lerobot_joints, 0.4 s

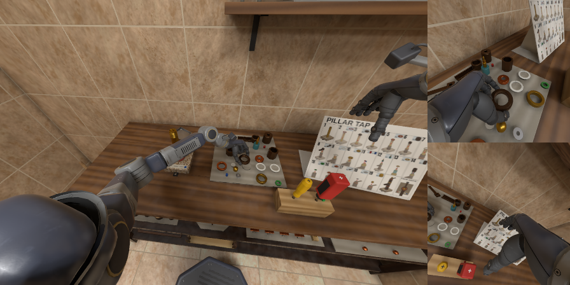R joints 47 95 -45 87 69 -105 31, 532 -262 387, 0 0 -100, 100 0 0, 96, tips 15 -12 123, 21 106 124, 4 106 125, -13 107 122, -28 104 102. L joints 32 58 -74 68 84 -50 9, 588 23 67, -23 -53 -82, -92 40 0, 34, tips 14 -12 124, 15 -79 125, 6 -43 66, -9 -40 58, -21 -40 53. Torso joints 550. Base. Head 18 44. Camera 113 24 615, 68 22 -70, 31 -95 0
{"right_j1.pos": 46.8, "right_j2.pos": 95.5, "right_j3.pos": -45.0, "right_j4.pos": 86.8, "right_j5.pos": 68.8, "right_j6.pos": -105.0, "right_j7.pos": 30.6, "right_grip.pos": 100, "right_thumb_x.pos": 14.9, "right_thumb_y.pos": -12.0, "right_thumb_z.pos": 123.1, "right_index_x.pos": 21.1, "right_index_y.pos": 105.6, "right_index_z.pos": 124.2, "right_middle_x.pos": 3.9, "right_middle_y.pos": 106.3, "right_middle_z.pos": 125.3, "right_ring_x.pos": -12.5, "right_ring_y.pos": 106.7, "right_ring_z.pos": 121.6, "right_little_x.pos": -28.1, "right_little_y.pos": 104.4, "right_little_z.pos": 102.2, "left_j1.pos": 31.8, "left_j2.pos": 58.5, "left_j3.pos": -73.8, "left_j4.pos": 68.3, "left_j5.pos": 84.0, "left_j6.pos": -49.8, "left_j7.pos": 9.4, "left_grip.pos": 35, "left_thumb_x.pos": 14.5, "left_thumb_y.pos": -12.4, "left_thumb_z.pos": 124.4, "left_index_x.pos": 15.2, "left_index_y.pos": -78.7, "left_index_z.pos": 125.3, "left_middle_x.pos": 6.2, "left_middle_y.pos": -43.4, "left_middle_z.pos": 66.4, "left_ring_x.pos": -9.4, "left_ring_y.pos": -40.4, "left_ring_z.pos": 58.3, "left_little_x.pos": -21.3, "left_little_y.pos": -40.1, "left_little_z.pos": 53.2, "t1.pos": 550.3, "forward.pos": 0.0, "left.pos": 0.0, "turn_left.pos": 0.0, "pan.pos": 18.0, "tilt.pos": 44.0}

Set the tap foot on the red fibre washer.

{"right_j1.pos": 46.8, "right_j2.pos": 95.5, "right_j3.pos": -45.0, "right_j4.pos": 86.7, "right_j5.pos": 68.8, "right_j6.pos": -105.0, "right_j7.pos": 30.6, "right_grip.pos": 100, "right_thumb_x.pos": 14.9, "right_thumb_y.pos": -12.0, "right_thumb_z.pos": 123.1, "right_index_x.pos": 21.1, "right_index_y.pos": 105.6, "right_index_z.pos": 124.3, "right_middle_x.pos": 3.9, "right_middle_y.pos": 106.3, "right_middle_z.pos": 125.3, "right_ring_x.pos": -12.6, "right_ring_y.pos": 106.7, "right_ring_z.pos": 121.6, "right_little_x.pos": -28.1, "right_little_y.pos": 104.3, "right_little_z.pos": 102.2, "left_j1.pos": 42.3, "left_j2.pos": 64.5, "left_j3.pos": -70.8, "left_j4.pos": 76.3, "left_j5.pos": 89.6, "left_j6.pos": -60.2, "left_j7.pos": 9.8, "left_grip.pos": 20, "left_thumb_x.pos": 15.9, "left_thumb_y.pos": -30.8, "left_thumb_z.pos": 122.2, "left_index_x.pos": 16.9, "left_index_y.pos": -60.8, "left_index_z.pos": 122.3, "left_middle_x.pos": 6.2, "left_middle_y.pos": -43.4, "left_middle_z.pos": 63.4, "left_ring_x.pos": -10.4, "left_ring_y.pos": -41.4, "left_ring_z.pos": 56.3, "left_little_x.pos": -21.3, "left_little_y.pos": -41.1, "left_little_z.pos": 51.2, "t1.pos": 550.1, "forward.pos": -0.1, "left.pos": -0.1, "turn_left.pos": 0.0, "pan.pos": 18.0, "tilt.pos": 44.0}
